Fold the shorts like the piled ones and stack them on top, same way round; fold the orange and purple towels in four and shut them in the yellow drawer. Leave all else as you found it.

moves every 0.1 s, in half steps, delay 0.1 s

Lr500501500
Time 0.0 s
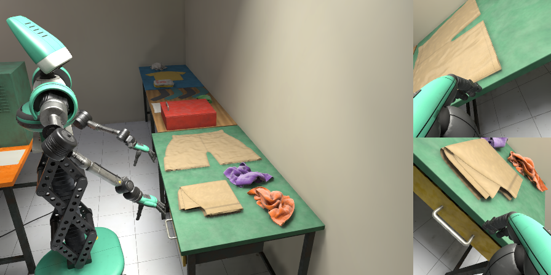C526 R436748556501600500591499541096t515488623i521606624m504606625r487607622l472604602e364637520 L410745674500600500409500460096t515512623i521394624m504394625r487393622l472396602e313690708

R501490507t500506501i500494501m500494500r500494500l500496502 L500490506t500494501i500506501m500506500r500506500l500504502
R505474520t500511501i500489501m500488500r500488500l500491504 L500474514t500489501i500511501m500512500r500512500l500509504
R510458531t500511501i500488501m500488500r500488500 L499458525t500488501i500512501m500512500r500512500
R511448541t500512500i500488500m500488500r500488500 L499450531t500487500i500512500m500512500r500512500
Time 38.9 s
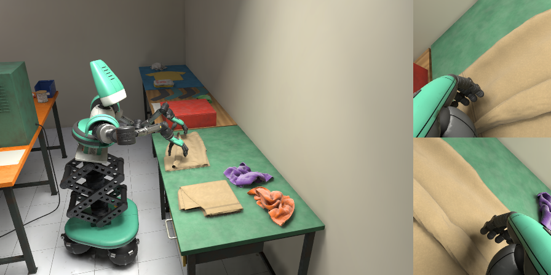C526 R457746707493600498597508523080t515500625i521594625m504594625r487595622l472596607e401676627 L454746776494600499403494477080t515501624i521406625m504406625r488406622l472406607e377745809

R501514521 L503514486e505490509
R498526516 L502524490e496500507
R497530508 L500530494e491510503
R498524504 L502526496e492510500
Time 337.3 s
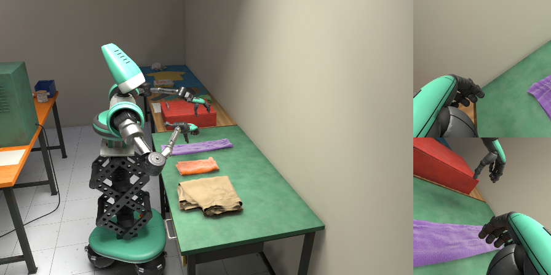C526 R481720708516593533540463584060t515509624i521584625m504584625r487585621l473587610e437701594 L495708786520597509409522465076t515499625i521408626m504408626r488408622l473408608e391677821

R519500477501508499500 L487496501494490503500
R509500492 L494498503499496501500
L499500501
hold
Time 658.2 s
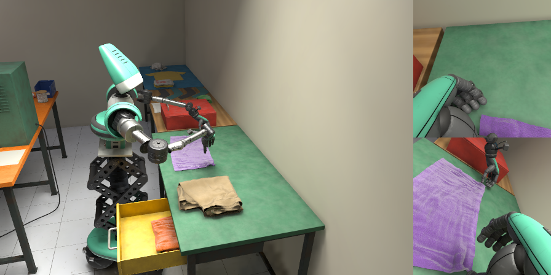C526 R502723680500599514503486599045t515516625i521577626m504577625r488577622l472579609e444681591 L502748800511588454416484448046t515484624i521423626m504423625r488422622l473420609e392686815

R507500504497500500500 L501434477517522503500
R507500507497498500500 L494436467516528502500e503470506
R507502507496498501500 L487444457514532500500
R505502506497498500500 L479450448513532499500
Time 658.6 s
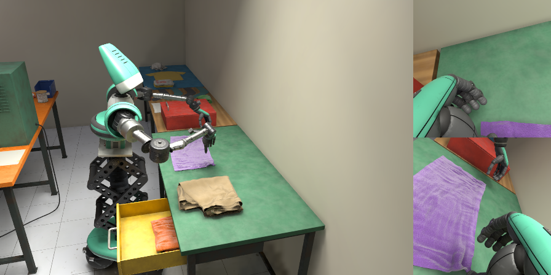C526 R503723681500599511502489599045t515516625i521577626m504577625r488577622l472579609e446681593 L501735794503593464409488461046t515484624i521423626m504423625r488422622l473420609e392681816

R505504506497498500500 L472454438513532499500
R507504504497498500500 L467458430513532499500
R505506506497498500500 L466464425511532500500
R505506506497498500500 L466472423511532500500
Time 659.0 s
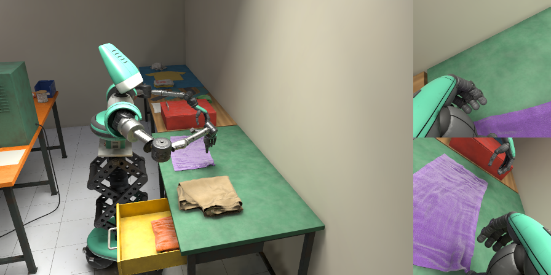C526 R504724682499600509500491600045t515516625i521577626m504577625r488577622l472579609e448682596 L494726781497597474402492483046t515484624i521423626m504423625r488422622l473420609e391678817

R507506507496498498500 L467480424511532500500
R505506506 L468488425510532499500
R505508506497498500500 L471496426509530497500
R505508506 L474500426506530497500
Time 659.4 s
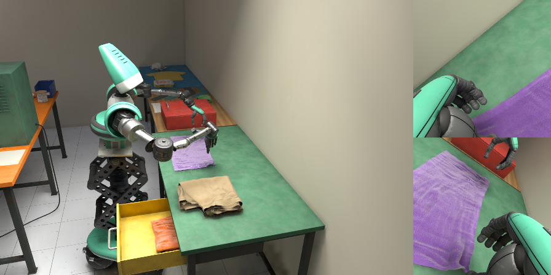C526 R506725683500600507499493600045t515516625i521577626m504577625r488577622l472579609e450682598 L487722765493598484400493506046t515484624i521423626m504423625r488422622l473420609e392678817

R504506507497498500500 L473500424503530497500e516500493
R504508507497498500500 L471500423503530497500
R504508507497498500500 L471500420506528497500
R505508506e508496509 L473502418506528497500
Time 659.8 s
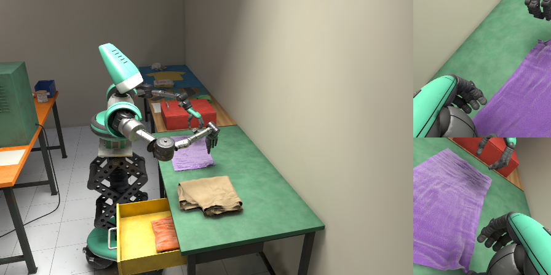C526 R507727685499600505498495600045t515516625i521577626m504577625r488577622l472579609e451683600 L481723749492599490404495527046t515484624i521423626m504423625r488422622l473420609e397679815

R505508506499498499500 L473502418506530497500
R505510506497498500500 L473502418503530497500
R504510507497498500500 L474502417503528497500
R504510507 L474504417506528497500e543502473
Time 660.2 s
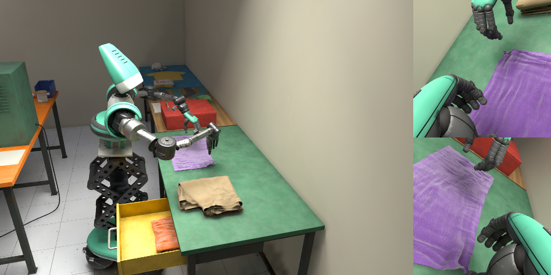C526 R508729686499600503496497600045t515516625i521577626m504577625r488577622l472579609e453683602 L475723732492600495412496547046t515484624i521423626m504423625r488422622l473420609e404682810

R504512507497498500500 L474502417506530497500
R504514507497498500500 L476502419504530496500
R504512507497498500500 L477504420504528496500
R503512506497498500500 L478506421504528496500
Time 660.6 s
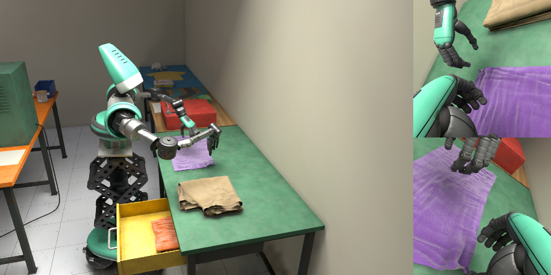C526 R509732687499600501495499600045t515516625i521577626m504577625r488577622l472579609e454684605 L470724714495600501424495565046t515484624i521423626m504423625r488422622l473420609e414683803

R501512507 L480506423503530497500
R503514509497498500500 L481512424501530499500
R503516509496498498500 L483520426500528500500
R501518507496498498500 L484530427500528500500
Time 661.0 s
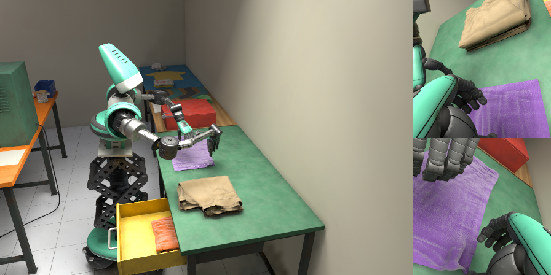C526 R510735689499600499493501600045t515516625i521577626m504577625r488577622l472579609e455685607 L466726698497600504440495580046t515484624i521423626m504423625r488422622l473420609e423685792

R501518507496496498500 L485538429500530500500e528514451
R501520507 L485544429500530500500
R501520507497498500500 L487546433497528500500
R500516506497498500500 L489538447497522500500
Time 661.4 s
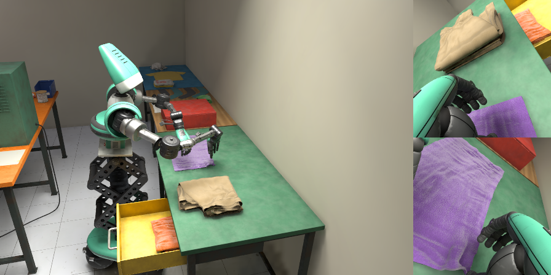C526 R510740690500600496491504600045t515516625i521577626m504577625r488577622l472579609e456686610 L463735682497600506459494591046t515484624i521423626m504423625r488422622l473420609e429689781

R501508504 L494526464499516499500
R500504503 L495514483
L497504494500502500500
hold
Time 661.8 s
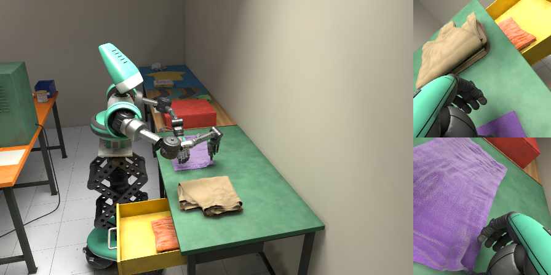C526 R510742691500600495491505599045t515516625i521577626m504577625r488577622l472579609e457686611 L462740675498600505468495595046t515484624i521423626m504423625r488422622l473420609e430691777

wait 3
R500498500
hold
hold
R500498500
hold
hold
R500506497t500505500i500494500m500495500r500494500l500495500 L500506500t500495500i500506500m500505500r500505500l500506500
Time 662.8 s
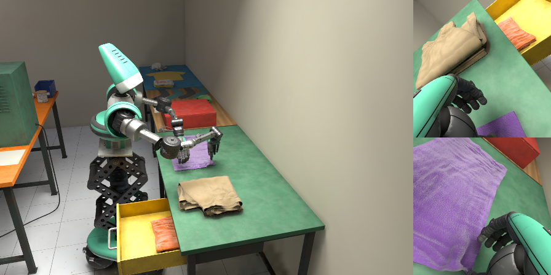C526 R510741691500600495491505599045t515516625i521577626m504577625r488577622l472579609e457686611 L462740676498600505468495595046t515484624i521423626m504423625r488422622l473420609e430691777

R499514496 L500514500
R500520494503498500500t500506500i500494500m500495500r500494499 L499522499500502500500t500495500i500506500m500505500r500505500l500505500
R499524493506498500500t500505500i500496500m500495500r500496499l500496500 L499528499t500496500i500505500m500505500r500505500l500505500
R497526491507498502500t500504499i500497499m500499500 L499530499500502500500t500496500m500504500
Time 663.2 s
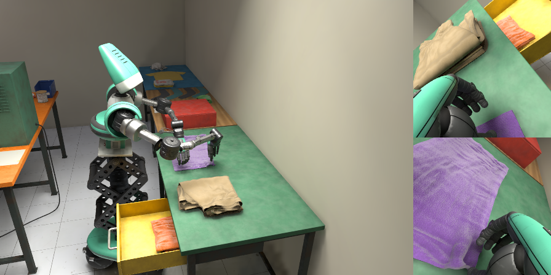C526 R510746690500600498489502599031t515523625i521569626m504570625r488570621l472573609e456688611 L462745675498600505469495595033t515478625i521431626m504430625r488429622l472428609e429693776

R499526490506498500500t501514497i500492498m500496499 L499530499t500496499i500503499m500501500
R500526492506498500500t500503499i500498500m500499500 L500528497500502500500t501487497i500507498m500503499
R499524493506498500500t500508498i500496499m500497499 L500528497t500499500i500499500m500501500
R499524493506498500500t499494502i500504501m500500501 L499530499500502500500i500498501
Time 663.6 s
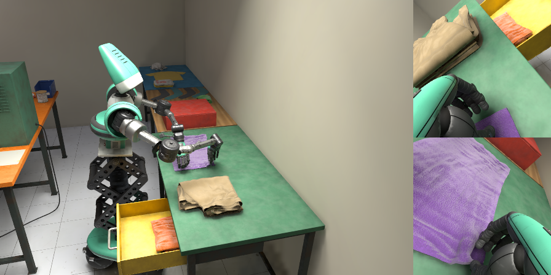C526 R510751689500600502488498599021t516530623i521565625m504568625r488569621l472571609e454691610 L462751675498600505470495595021t516469623i521435624m504432625r488431622l472429609e428696775

R500524492506498500500t499495501 L499528499
R499520493 L499522499500502500500
R499514496503500500500 L499514499
L500508500
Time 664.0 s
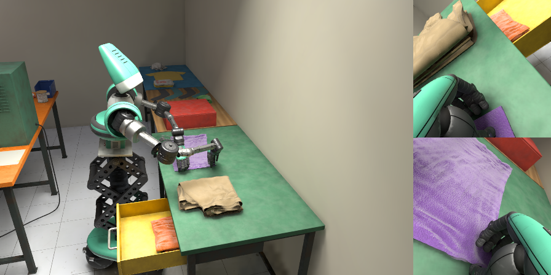C526 R510755687499600505487495599028t515526624i521568625m504568626r488569621l472571609e453694610 L462756675498600505472494596028t515474624i521432626m504432625r488431622l472429609e428698774

hold
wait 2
R500502500t500504500i500495500m500494500r500496500l501495500 L501504501500500500500t500495500i500505500m500505500r500506500l500505500
R500506500 L501508501
Rt500504501i500495500m500494500r500496500l500495500 L498508504t500495500i500506500m500505500r500506500l500505500
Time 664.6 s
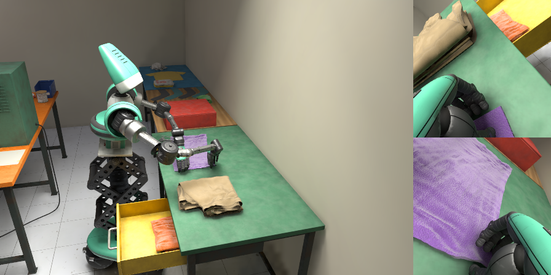C526 R510756687499600505487495599024t515527624i521566626m504566626r488567621l472569609e453694610 L462756674498600504472495596024t515473624i521434626m504434625r488434622l472432609e428698774

R499504501t500504501i500494500m500494500r500496500l500495500 L498508507t500495500i500507500m500505500r500506500l500505500
Rt500504500m500494500r500496500l500495500 L500508508t500495500i500507500m500505500r500506500l500505500
R499504501t500506500i500494500m500494500r500496500l500494500 L500508508t501495500i500507499m500505500r500506500l500505500e503494506
R501504501t500506500i500494500m500494500r500496500l500494500e504494502 L498508510t500494500i500509499m500505500r500506500l500505500
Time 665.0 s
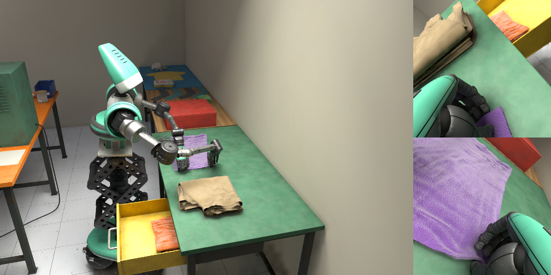C526 R510756688500600506487494599013t515532625i521560626m504559626r488562621l472563609e453694610 L462756675498600504472496596014t515469625i521439626m504440625r488441622l472438609e428698775

R501504501t500505500i500494500m500494500r500496500l500494500 Lt500494500i500508499m500505500r500506500l500505500
R500504500499500501500t500506500i500493500m500494500r500496500l500494500 L498508507t500494500i500506500m500505500r500506500l500505500
Rt500507499i500492499m500494500r500496500l500494500 Lt500494500i500506500m500506500r500506499l501505500
R500506500t501508499i500491498m500494499r500496500l500494500 L498508507t500493500i500506499m500506500r500506499l501505500
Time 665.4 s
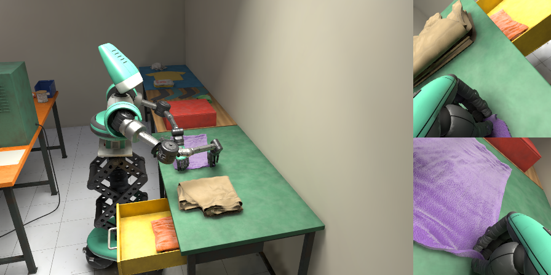C526 R510755688499600506487494599003t514536625i521555627m503552626r488557621l472555610e454693610 L461756676498600505472495596002t515463625i521446626m504445626r488448622l472444609e427697776

R500506500t501509499r500496500l501495500 Lt500498499i500507498m500507499l500505500
R500506500t503518494i499489496m501495497r500492500 Lt501490497i499507498m501504498l500505500
Rt504531486i498482492m502491495 Lt502476491i498514495m501508496r500501500l500503500
Rt506541478i497476489m502488494 Lt504463483i497520491m501510494
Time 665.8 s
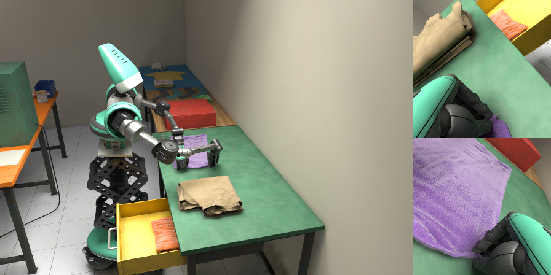C526 R510755689499600506487494599000t514538626i522552626m503551626r488550622l473550610e454693610 L461756676499600505472495596000t515462625i521450626m504448626r487453621l472450609e427697776

Rm501487494 L498508504t505460479i497521489m501512493
hold
Li497519490
Lt507471483
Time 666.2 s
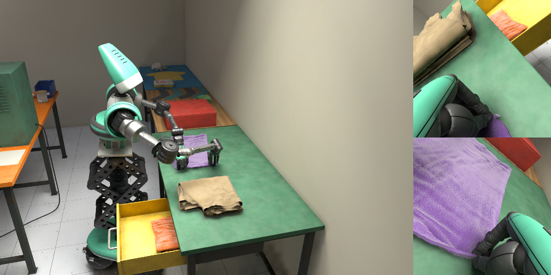C526 R510755689499600506487494599000t515538625i521550625m508551627r488547621l473549610e454693610 L461756677498600505472495596000t512451622i521454624m503450625r487453622l472451609e427697776

Rm497487493
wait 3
L500500503500500500500t506477487i498513493m501508496r500498500l499498500
L500494503497500500500t504497497i500497500m501495499r500492500l498490501
L501490501496500498500t503521502i501480502m499480502r498474502l499478501
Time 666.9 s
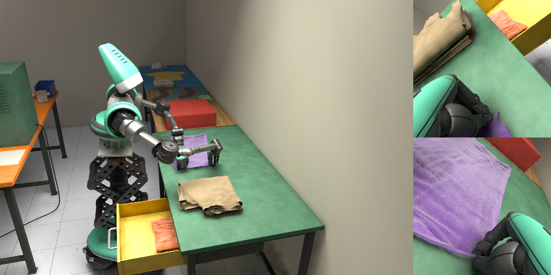C526 R510755689499600506487494599000t515538625i521550625m508551626r488547621l473549610e454693610 L461756677499600504472495596000t512450622i521454624m503449625r487452622l472450609e427697777

L500486500493500498500t504526503i502474501m500482500r500472502l501477500
L500486500493500498500t503528504i500477501m500488500r501482500l501486499
L501490501493500498500t500517501i499487500m501492499r501494498l501492499
L501494501493500498500l501495499
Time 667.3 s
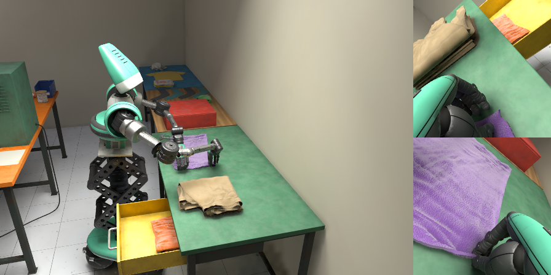C526 R510755689499600506487494599000t515538625i521550625m508551626r488547621l473549610e454693610 L461753677500600500472500596031t515475624i522429625m503431625r487425623l472427610e426697779

L500494500493500498500
L500494500493500498500t500501500
L501496501494500497500
L501498501494500497500
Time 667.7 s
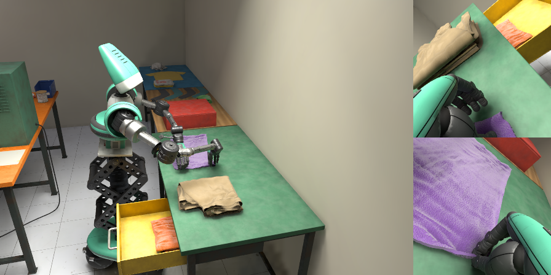C526 R510755689499600506487494599000t515538625i521550625m508551626r488547621l473549610e454693610 L461752677501600495472506596040t515481624i521426626m504426625r487425622l473423609e424698781

L501500501493500498500
L500500500494500500500
L500500500497500500500
hold
